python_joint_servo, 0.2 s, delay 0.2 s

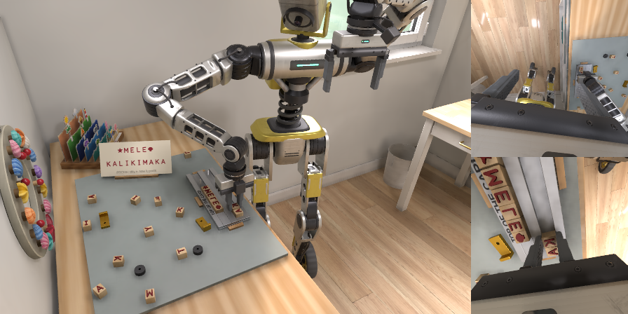R joints 59 67 -88 118 -114 73 -143, 339 -277 48, 0 0 -100, -30 95 0, 25. L joints 136 0 -113 59 -40 98 -127, 442 -14 475, 0 0 -100, 0 -100 0, 110. Torso joints 485. Base. Camera 1157 -405 766, -83 13 -54, 15 99 0
right.servo_j([1.026, 1.168, -1.533, 2.061, -1.994, 1.271, -2.488])
right.gripper.move(0.025)
left.servo_j([2.382, 0.001, -1.977, 1.036, -0.694, 1.706, -2.219])
left.gripper.move(0.110)
torso.move(0.485)
base.move(0.000, 0.000, 0.000)

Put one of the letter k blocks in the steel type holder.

right.servo_j([1.022, 1.153, -1.535, 2.041, -1.998, 1.265, -2.488])
right.gripper.move(0.001)
left.servo_j([2.382, 0.001, -1.978, 1.034, -0.694, 1.707, -2.220])
